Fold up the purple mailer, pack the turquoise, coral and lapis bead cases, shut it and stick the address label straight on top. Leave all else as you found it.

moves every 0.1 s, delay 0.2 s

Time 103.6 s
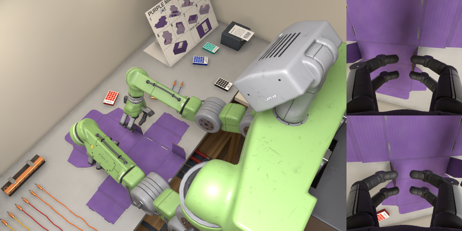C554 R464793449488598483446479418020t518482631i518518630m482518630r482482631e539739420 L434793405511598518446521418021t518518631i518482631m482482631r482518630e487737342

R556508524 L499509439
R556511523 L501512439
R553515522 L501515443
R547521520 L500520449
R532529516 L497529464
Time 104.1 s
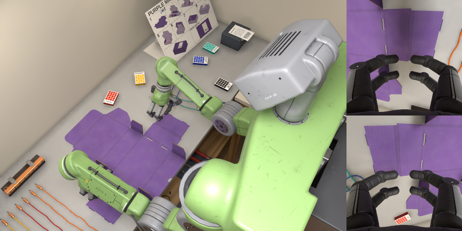C554 R491796463488598482446478419020t518482631i518518630m482518630r482482631e554745420 L433796374511598518446521419021t518518631i518482631m482482631r482518630e495744327

R518536511 L496536479
R507534506 L497534491
R503528503 L498527497
R501519500 L500519499
R501513499 L502514499
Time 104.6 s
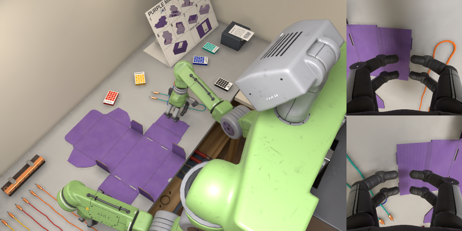C554 R503812470489598482446478418020t518482631i518518630m482518630r482482631e558750420 L431812361512598517446521419021t518518631i518482631m482482631r482518630e496749323

R501507498 L502507499
Lr500500501
Lt500500501
R500502498500500500500
L502502501
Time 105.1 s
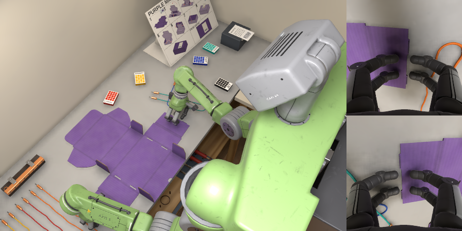C554 R503816470489598483446479418020t518482630i518518630m482518630r482482630e558750420 L431816361511598517446520419020t518517630i518482631m482482631r482518630e496750323

R498502495r500499501 L504503504
R496502492 L506503507t500501502r500501502
R495502491t500500501 L507503508r500501502
R496501492 L507502507t500502502
R497499494 L506500505
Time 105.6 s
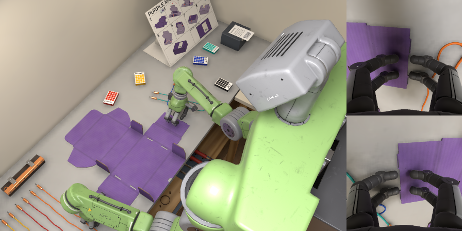C554 R502816468489598483446480418020t518482630i518518630m482518630r482482630e558751419 L432816362511598517446520418020t518517630i518482631m482482631r482518630e497750324

R498496495t500501501 L505498503
R499493496t500503500 L504494502t500498500
R498489496r500504499 L504490502t500496499r500496499
R498485495t500506498r500505498 L504485504t500495498r500495498
R497483493r500506498 L505484506t500494497r500494497
